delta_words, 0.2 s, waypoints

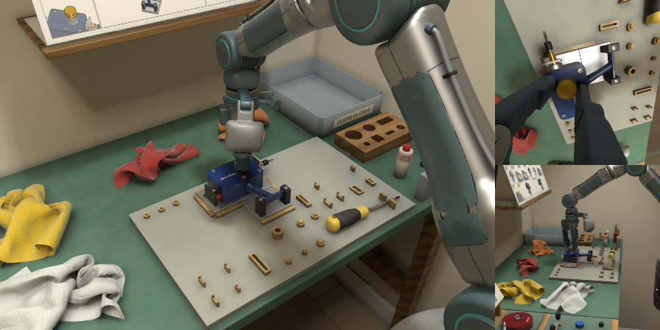R -7 594 788, 1 99 -12, 8 -12 -99, 39. Base. Camera 695, 0 60 80, 100 0 0

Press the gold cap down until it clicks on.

R up 1 B500500500
